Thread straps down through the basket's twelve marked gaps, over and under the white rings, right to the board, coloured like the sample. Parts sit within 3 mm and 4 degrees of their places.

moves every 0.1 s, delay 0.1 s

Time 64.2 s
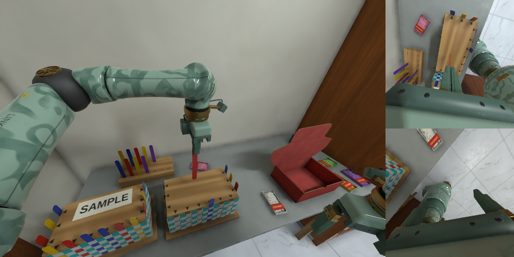C534 R590593279501600500596499471110e635531223 L509571325500600501525501403000e439516321

L545500468
L537506474
L527512482
L514515491
L504513497
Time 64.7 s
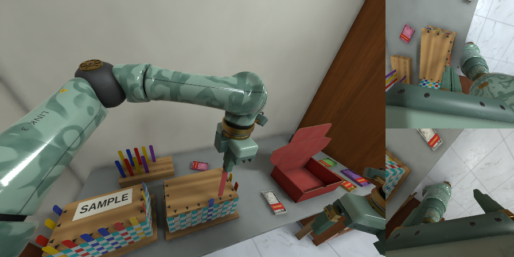C534 R590593279501600500596499471110e635531223 L528575312500600500525501403000e456516320

L500510499
L499506500
hold
hold
hold
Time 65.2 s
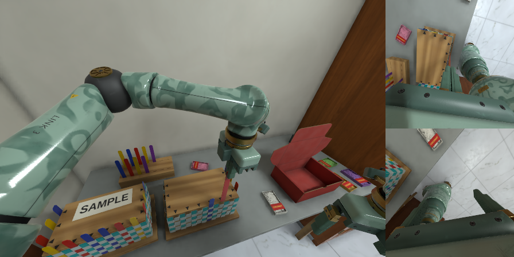C534 R590593279501600500596499471110e635531222 L529579312500600500525500403000e456518320

L499500499
L499502499
L499504499
L499505499
L499505500
L500505500
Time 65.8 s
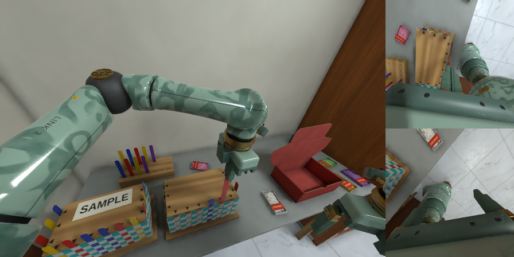C534 R590593279501600500596499471110e635531222 L528581312500600500525500403000e456520321

L500505501
L500505500
L499505500
L499504499
hold
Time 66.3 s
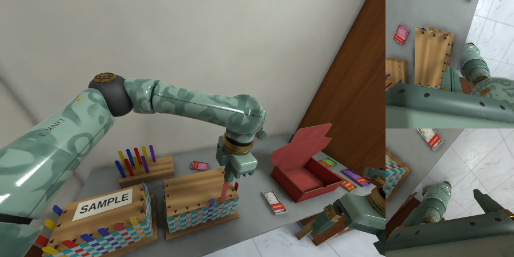C534 R590593279501600500596499471110e635531222 L528584312500600500525500403000e456521321

hold
hold
L500511500
L500524500
L500537499
L500545499
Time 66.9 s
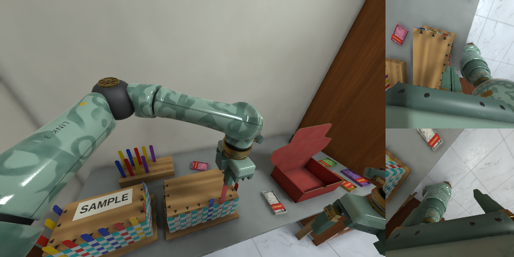C534 R590593279501600500596499471110e635531222 L528591312500600500525500403000e457527322

L499546499
L499541499
L499529499
L500518499
L500509499
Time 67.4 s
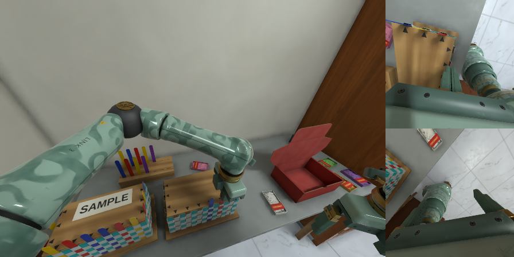C534 R590593279501600500596499471110e635531222 L528611312500600501525501403000e458540323

L500504499
hold
hold
L500502499499500500522
L500501499
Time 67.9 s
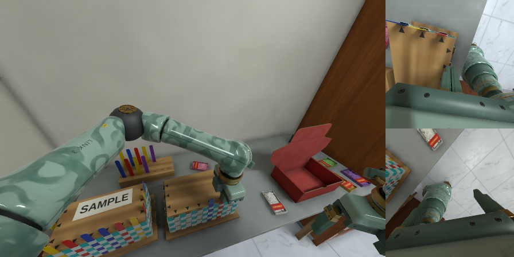C534 R590593279501600500596499471110e635531223 L528613312500600500525500403009e458540323

L500499499500500500500
L499493500
L499485500
L499477501
L493470504
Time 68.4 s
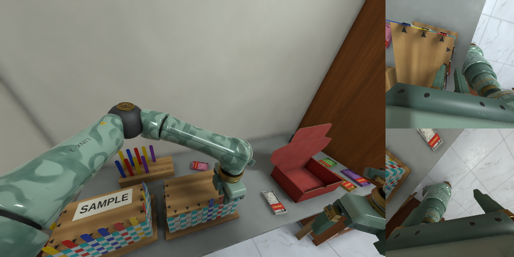C534 R590593279501600500596499471110e635531222 L528607312500600500525500403022e458537323

L486468510
L474478519
L464490526
L457498531
L456500532
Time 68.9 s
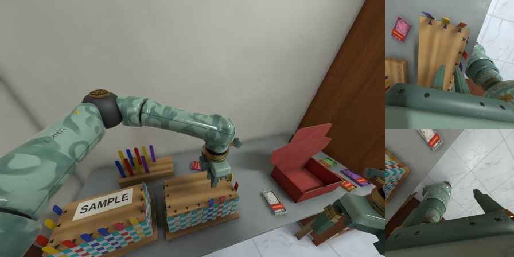C534 R590593279500600500596499471110e635531222 L513598323501600500525500403022e441531324

L456500532
L456500532
L455500532
L455500532
L456499532
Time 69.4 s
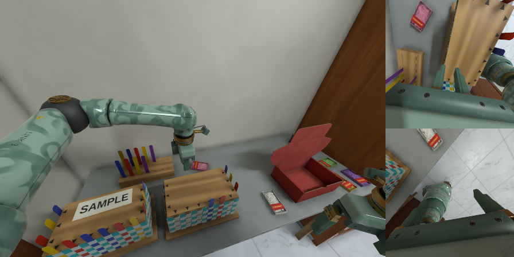C534 R590593279501600500596499471110e635531222 L489598341501600500525500403022e419534321

L456499532
L456500532
L455500532
L456500532
L456500532
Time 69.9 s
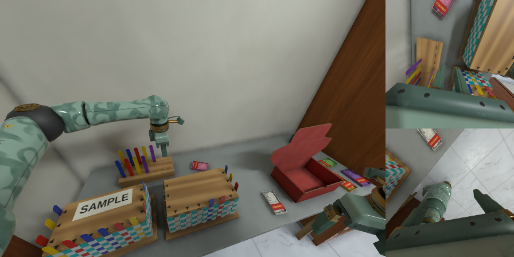C534 R590593279501600500596499471110e635531222 L465598358501600500525500403022e406537316

L456500532500499501500
L456499532
L457500532
L459503530
L469511523
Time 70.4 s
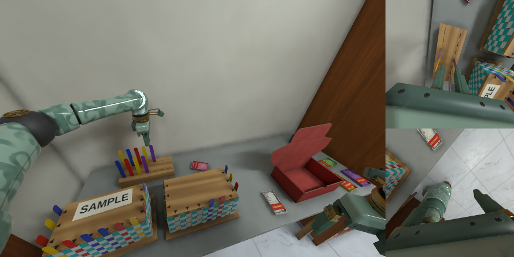C534 R590593279501600500596499471110e635531222 L442599376501600499526499403022e403540314

L481518514
L492516507
L498511502
L500506500
L501503499
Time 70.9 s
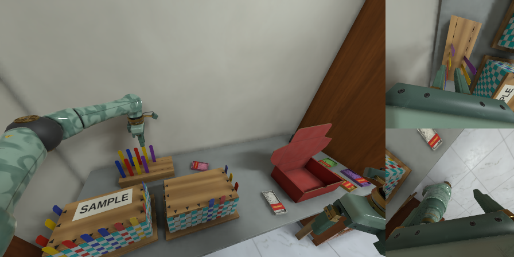C534 R590593279501600500596499471110e635531222 L437606380500600500526500403022e405544315

hold
L500500500
hold
hold
L500506500
L501512500
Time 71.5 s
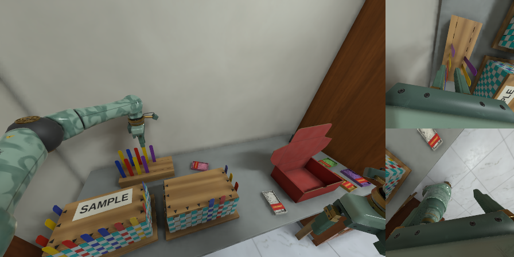C534 R590593279501600500596499471110e635531222 L437607380500600500526500403022e405544315

L501517500500501500500
L500518500
L500513500
L500507500
L500503500
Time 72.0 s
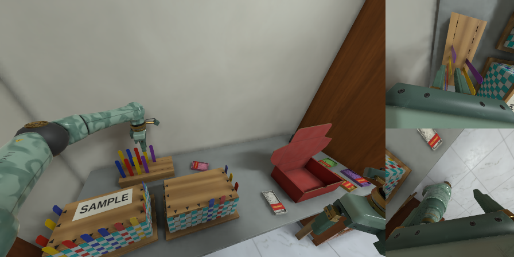C534 R590593279501600500596499471110e635531222 L437615380500600500525500403022e406548315

hold
hold
L500499499500500500478
hold
hold
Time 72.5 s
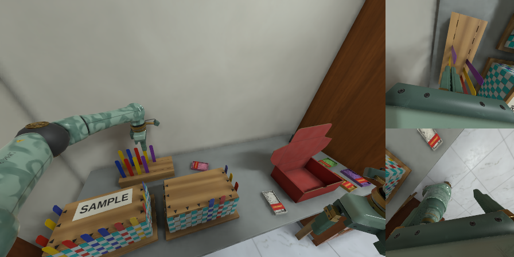C534 R590593279501600500596499471110e635531222 L437615380500600500525500403000e406548315

hold
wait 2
L500489500
L500477500
L500463499
L502453498e497476499
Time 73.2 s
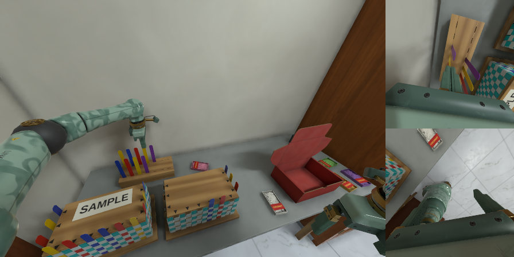C534 R590593279501600500596499471110e635531222 L437606380500600500525500403000e405544315

L507449495
L514451491
L524460484
L533468479500500500500
L538474475
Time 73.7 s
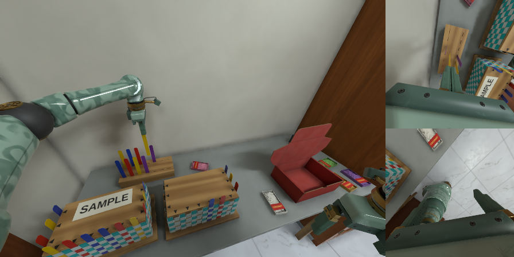C534 R590593279501600500596499471110e635531222 L447583374500600501525500403000e405533314

L541477473
L543481473
L543483472
L544487471
L544490471
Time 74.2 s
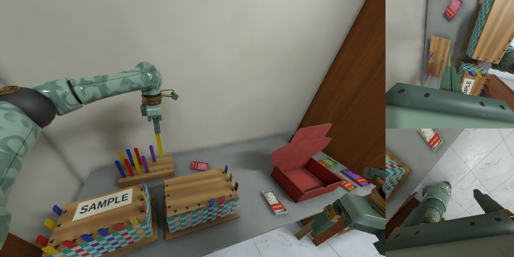C534 R590593279501600500596499471110e635531223 L469573359500600500525501403000e411525316

L545494471
L545497471
L545499471
L545499471
L545500470
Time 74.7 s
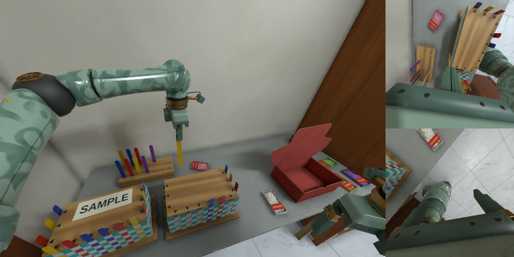C534 R590593279501600500596499471110e635531222 L494571343499600500525500403000e425519320

L545500470
L544499471
L544499471
L545499471
L545499471
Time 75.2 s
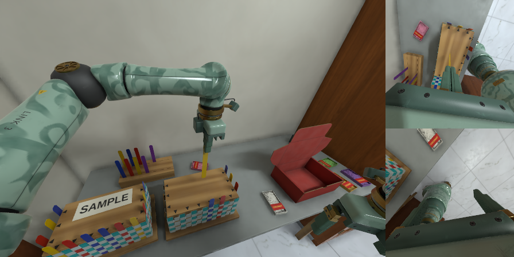C534 R590593279501600500596499471110e635531223 L518571328499600500525500403000e446515320

L544500471
L542501472
L534506478
L524512484
L512515492
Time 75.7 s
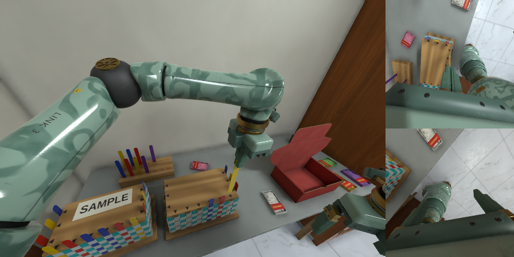C534 R590593279501600500596499471110e635531223 L537574315499600500525500403000e465515317

L503513497
L499509500
L499506500
hold
hold
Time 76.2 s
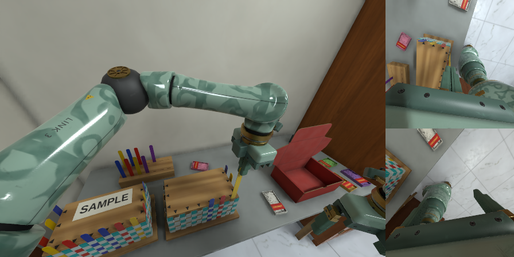C534 R590593279501600500596499471110e635531222 L539579314500600500525500403000e466518317

hold
L499500500
L499502500
L500504500
L500505500
L500505500
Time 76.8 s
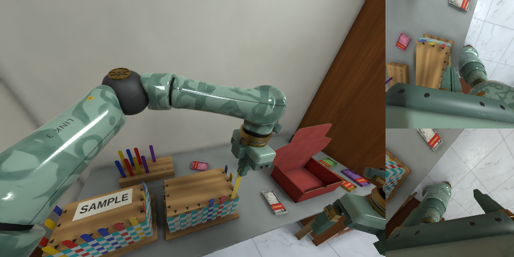C534 R590593279501600500596499471110e635531222 L539580314500600500525500403000e466519318

L499505500
L499505501
L499505501
L500505500
L500504499
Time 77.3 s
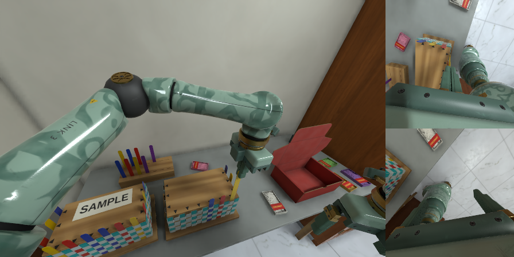C534 R590593279501600500596499471110e635531222 L538583315500600500525500403000e466521318

hold
hold
hold
L500511500
L500524500
L499537499
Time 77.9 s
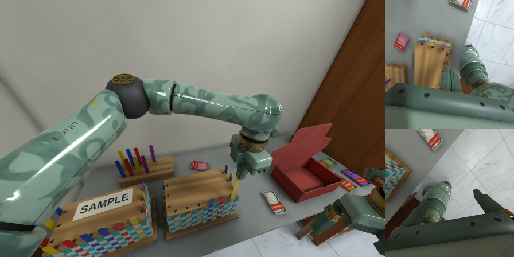C534 R590593279501600500596499471110e635531223 L538587315500600500525500403000e467524319

L499545499
L499546499
L500541499
L500529499
L499517499
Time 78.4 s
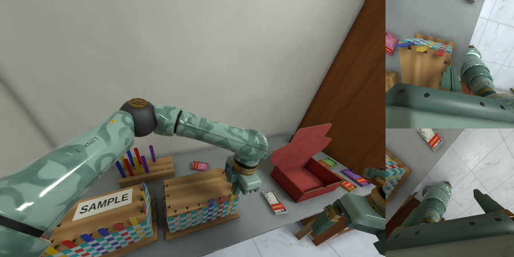C534 R590593279501600500596499471110e635531222 L538609315500600500525500403000e468538320

L500508499
L500504500
hold
hold
hold
L499501499500500500522
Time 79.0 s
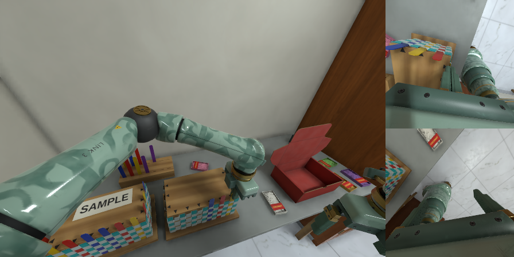C534 R590593279501600500596499471110e635531223 L538613315500600500525500403000e468539321

L499500499
L500497500
L500493500
L500486500
L498478500
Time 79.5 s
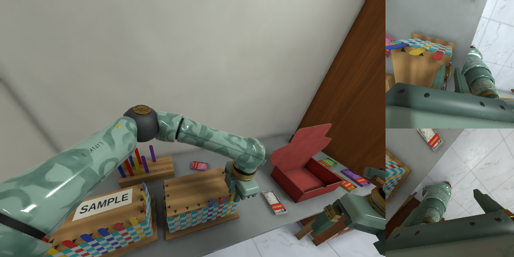C534 R590593279501600500596499471110e635531222 L538611315500600500525500403022e468538320

L491473504
L481474508
L467483514
L456493518
L451499521
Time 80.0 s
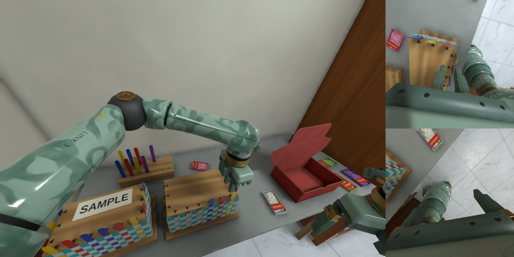C534 R590593279500600500596500471110e635531222 L528600319500600500525500403022e454531323

L450500522
L449500521
L449500521
L449500521
L450500521
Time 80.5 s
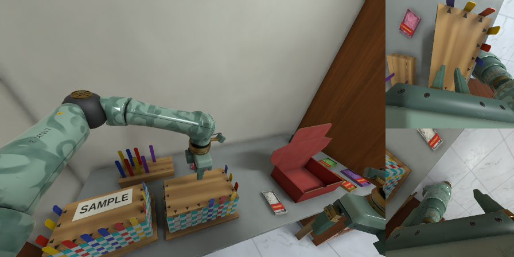C534 R590593279500600500596500471110e635531222 L501600331500600500525500403022e427532323

L450500521
L450500521
L450500521
L450500522
L450500522
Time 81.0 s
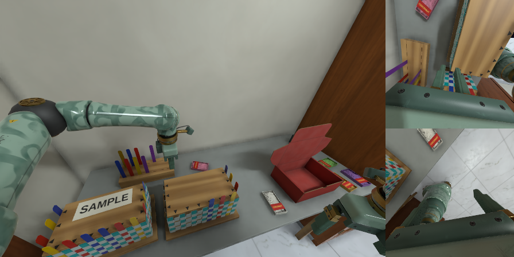C534 R590593279500600500596499471110e635531222 L474600343500600500525500403022e405535315

L450500521
L450500521
L451500521
L451500521e481502485
L452501521e485500487
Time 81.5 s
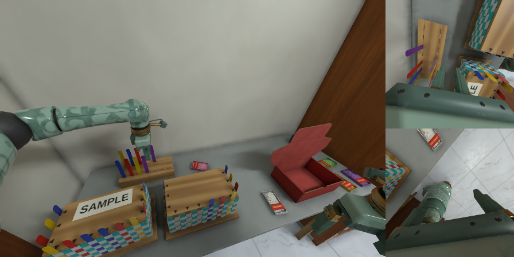C534 R590593279501600500596499471110e635532222 L447600355500600500525500403022e392537306

L461506517
L472511511
L486513506
L496510502
L500506500
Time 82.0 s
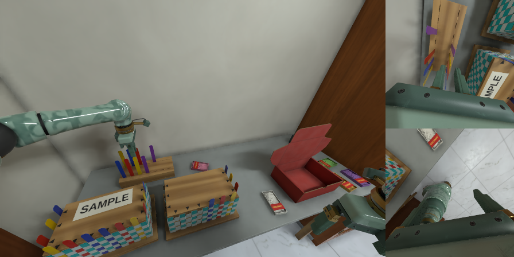C534 R590593279501600500596499471110e635532223 L432605362500600500525500403022e389540303

L501502499
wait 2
L500500500
hold
L500501499
L500506499
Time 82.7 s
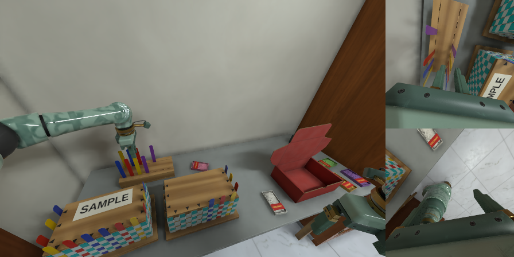C534 R590593279501600500596499471110e635531223 L432606362500600500525500403022e389540304

L500512498
L500516498
L500517499
L499514500
L500508500
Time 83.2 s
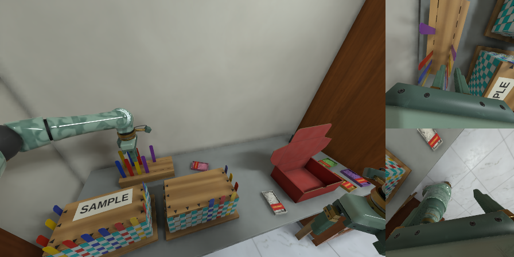C534 R590593279501600500596499471110e635531223 L432614361500600500526500403022e390543304

L500503499
hold
hold
L500500500500500500478
hold
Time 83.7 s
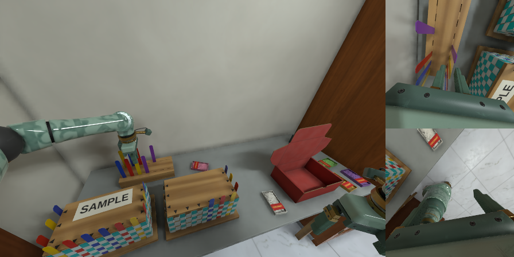C534 R590593279501600500596499471110e635531223 L432615361500600500525500403022e390543304

hold
hold
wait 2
L500488500
L500474500
L500460499
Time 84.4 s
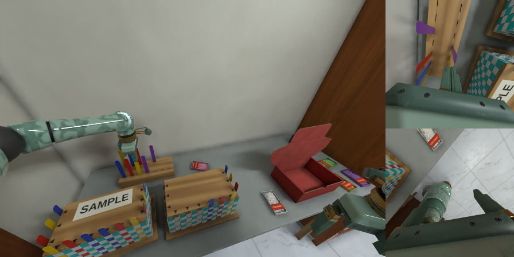C534 R590593279501600500596499471110e635531222 L432612361500600500525500403000e389542303

L501450499
L503445497
L506445493
Re501500500 L512448486e501478498
L519452480e503478498
